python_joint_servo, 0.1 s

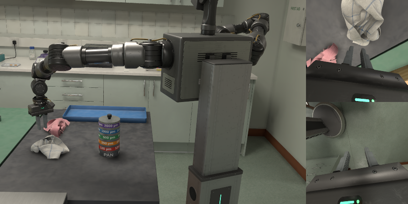R joints 118 46 -117 134 -72 9 100, 400 -300 291, 0 0 -100, 96 -26 0, 44. L joints 84 69 -114 62 -61 13 -74, 435 681 106, 1 -2 -100, -33 94 -2, 22. Torso joints 897. Base. Camera -1166 774 743, 87 -38 -30, -39 -92 5
right.servo_j([2.057, 0.810, -2.045, 2.344, -1.264, 0.158, 1.746])
right.gripper.move(0.044)
left.servo_j([1.461, 1.201, -1.998, 1.078, -1.064, 0.221, -1.291])
left.gripper.move(0.022)
torso.move(0.897)
base.move(0.000, 0.000, 0.000)

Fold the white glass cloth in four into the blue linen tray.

right.servo_j([2.057, 0.811, -2.046, 2.343, -1.264, 0.157, 1.745])
left.servo_j([1.427, 1.264, -1.963, 1.104, -1.045, 0.226, -1.180])
